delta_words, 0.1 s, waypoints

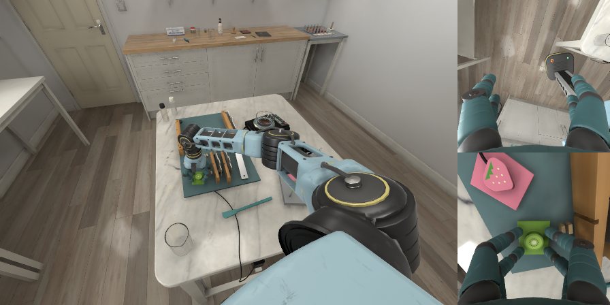R -129 628 475, 0 100 0, 100 0 1, 32, tips 19 -24 131, 19 24 131, -19 24 131, -19 -24 131. L -479 179 -110, 0 100 0, 85 0 53, 112, tips 19 66 131, 19 -66 131, -19 -66 131, -19 66 131. Base. Head -43 46. Camera 654, 0 71 70, 100 0 0

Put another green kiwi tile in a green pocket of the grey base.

R right 30 up 60 cw 6 close 15t500514496i500480493m500480493r500520493 L away 1 ccw 1 B500500500 E501500
